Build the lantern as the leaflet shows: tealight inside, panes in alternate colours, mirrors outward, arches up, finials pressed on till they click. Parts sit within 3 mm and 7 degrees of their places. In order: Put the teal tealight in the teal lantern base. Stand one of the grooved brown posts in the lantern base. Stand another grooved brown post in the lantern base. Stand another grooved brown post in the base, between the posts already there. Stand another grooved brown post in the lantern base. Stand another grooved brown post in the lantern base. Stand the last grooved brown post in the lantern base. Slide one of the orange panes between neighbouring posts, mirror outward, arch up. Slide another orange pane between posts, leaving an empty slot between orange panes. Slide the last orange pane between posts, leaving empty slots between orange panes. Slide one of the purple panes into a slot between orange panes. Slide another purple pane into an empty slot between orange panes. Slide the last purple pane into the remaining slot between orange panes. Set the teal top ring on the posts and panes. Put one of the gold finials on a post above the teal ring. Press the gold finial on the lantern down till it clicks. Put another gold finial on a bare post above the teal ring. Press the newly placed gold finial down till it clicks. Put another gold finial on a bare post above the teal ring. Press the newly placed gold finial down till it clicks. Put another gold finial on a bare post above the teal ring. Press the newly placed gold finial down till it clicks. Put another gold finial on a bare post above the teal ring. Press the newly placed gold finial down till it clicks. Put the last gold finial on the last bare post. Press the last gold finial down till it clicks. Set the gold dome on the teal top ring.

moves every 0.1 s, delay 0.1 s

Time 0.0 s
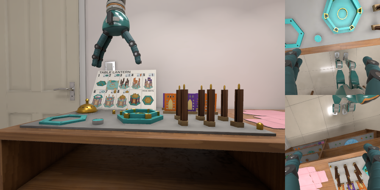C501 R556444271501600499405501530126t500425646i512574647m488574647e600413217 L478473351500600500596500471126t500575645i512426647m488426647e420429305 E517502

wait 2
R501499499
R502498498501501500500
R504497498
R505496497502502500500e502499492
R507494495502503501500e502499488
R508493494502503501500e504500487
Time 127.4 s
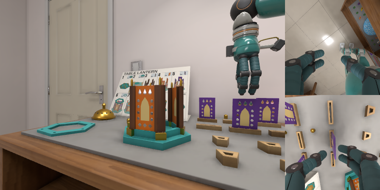C500 R575494342501600503457503410024t500479645i512519646m488520647e623451286 L402470245500600500591500542035t500527645i512475646m488475646e375442182 E475500

R499515497502500499500t500509497i500493498m500492497
R500518497502500499500t500502500i500499500m500497500
R500516498t500510497i500492498m500492498
R500510499t500498502i500501501m500502501
Rt500504499i500496499m500497499
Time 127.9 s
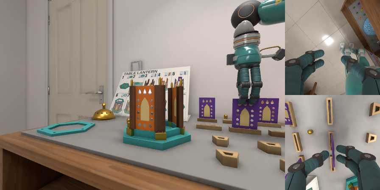C500 R575502341502600505457506410010t500487643i512514645m488514645e624452284 L402470245500600500591500542035t500527645i512475646m488475646e375442182 E475500

Rt500495502i500503501m500503501
hold
Rt500501501i500499501m500499501
Ri500497501m500497501
Rt500504500
Rt500504500i500495500m500495500
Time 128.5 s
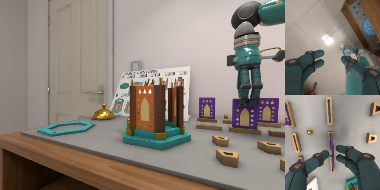C500 R575502341502600505457505410011t500486645i512514647m488514647e624452284 L402470245500600500591500542035t500527645i512475646m488475646e375442182 E475500

Rt500504500i500495500m500495500
Rt500504500i500495500m500495500
Rt500504500i500495500m500495500
Rt500499500i500495500m500495500
Rt500508496i500493497m500493497
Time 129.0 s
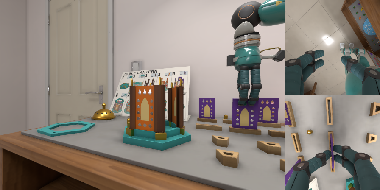C500 R575502341502600505457506410001t500490646i512508647m488508647e624452284 L402470245500600500591500542035t500527645i512475646m488475646e375442182 E475500

Rt500518490i500487493m500487493
R500499500t500526485i500482490m500482490
R500491500
R499482501500499500500
R495476502500493500500
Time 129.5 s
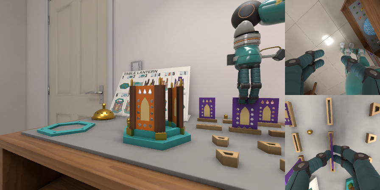C500 R575499341502600505458505410000t500491644i512506646m488506646e623452285 L402470245500600500591500542035t500527645i512475646m488475646e375442182 E475500

R491474505500486499500
R485478507499477499500
R481484509499470499500
R479487510499468498500
R479488510499468498500
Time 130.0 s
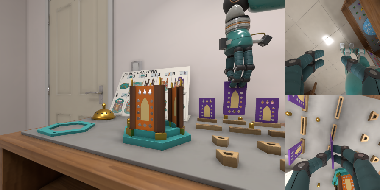C500 R567488344502600505496505400000t500492644i512506646m488506646e617447292 L402470245500600500591500542035t500527645i512475646m488475646e375442182 E475500

R479488510499468498500e484487514
R480488509499468498500
R479486509500467499500
R480488508499468499500
R479488507500468499500
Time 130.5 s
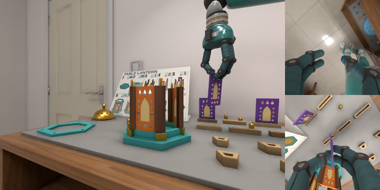C500 R556481350502600505554503416000t500492644i512506646m488506646e608442300 L402471245500600500591500542035t500527645i512475646m488475646e375442182 E475500

R479488506500467498500
R479487505499467498500e481489510
R478487504499468499500
R478486503500468499500
R478487503500467498500
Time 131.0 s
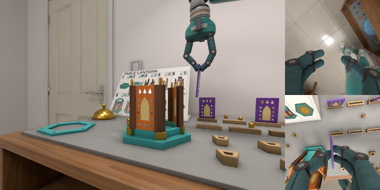C500 R544474353502600505593500463000t500492644i512506646m488506646e598436306 L402470245500600500591500542035t500527645i512475646m488475646e375442182 E475500

R478488502499467498500
R478488501499468499500
R478487499499468499500e482491506
R478487498499468498500
R477487498500467499500
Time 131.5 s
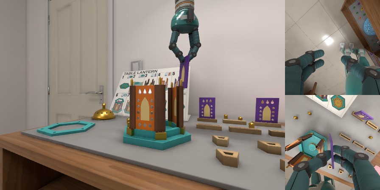C500 R532467353502600504597497524000t500492644i512506646m488506646e587432310 L402470245500600500591500542035t500527645i512475646m488475646e375442182 E475500

R477488498500467499500
R477487498499467499500
R478488498499468498500
R478489497500469498500e480493503
R480492497500471499500e482493502
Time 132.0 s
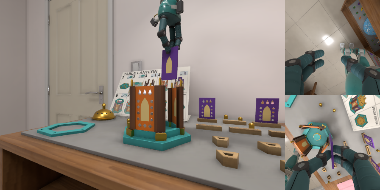C500 R520460352502600504565495576000t500492644i512506646m488506646e576430313 L402471245500600500591500542035t500527645i512475646m488475646e375442182 E475500

R486501498500480500500
R493509500500490500500
R498509500
R500506500500499500500
hold
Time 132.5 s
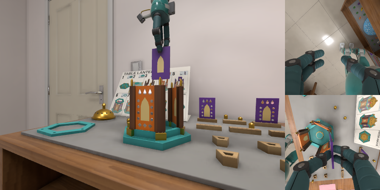C500 R514461351502600505543495590000t500492644i512506646m488506646e574430314 L402470245500600500591500542035t500527645i512475646m488475646e375442182 E475500

hold
hold
R500501500
R500503500501500499500
R499505500
R499506499501500499500
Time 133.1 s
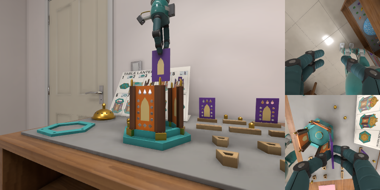C500 R514463351503600506543494590000t500492644i512506646m488506646e574431315 L402470245500600500591500542035t500527645i512475646m488475646e375442182 E475500

R500506499501500499500
R500505500
R500505501
R500505500
R500505500
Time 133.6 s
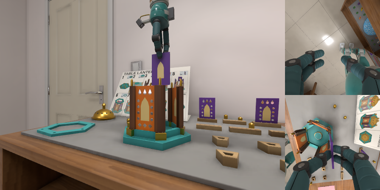C500 R514466351503600507543492590000t500492644i512506646m488506646e575432315 L402470245500600500591500542035t500527645i512475646m488475646e375442182 E475500

R500505500
R500505500
R500504500
R500504500
R500505500
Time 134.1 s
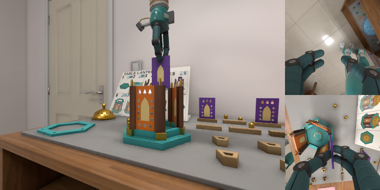C500 R514469351503600507543493590000t500492644i512506646m488506646e576433315 L402470245500600500591500542035t500527645i512475646m488475646e375442182 E475500

R500505500
R500504500
R500503500
hold
hold
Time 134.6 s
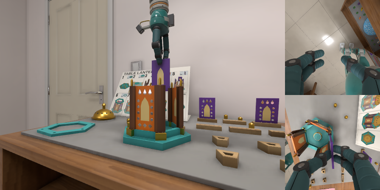C500 R514471351503600507543493590000t500492644i512506646m488506646e576433315 L402470245500600500591500542035t500527645i512475646m488475646e375442182 E475500

hold
R500509500
R500520500
R500530500501500500500
R500534500t500523487i500482490m500482490
R500535500e507509502
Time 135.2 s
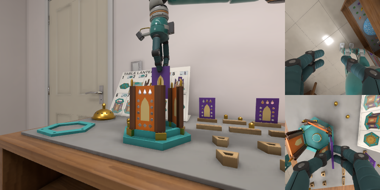C500 R514481351504600507543492590000t500492644i512506646m488506646e579438317 L402470245500600500591500542035t500527645i512475646m488475646e375442182 E475500

R500532500
R500525500500499500500
R501517500
R501508500
R500502500
